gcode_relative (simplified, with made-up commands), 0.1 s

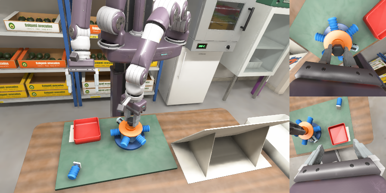R 248 -362 215, 40 -8 -91, -22 -98 -1, 94. L 397 -200 123, 0 0 -100, -90 -44 0, 36. Base. Camera 877 -433 656, -69 40 -60, 42 90 12

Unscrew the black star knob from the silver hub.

T2 G91 G1 X0.0 Y0.0 Z0.0 A0.0 B0.0 C0.0 S54.2
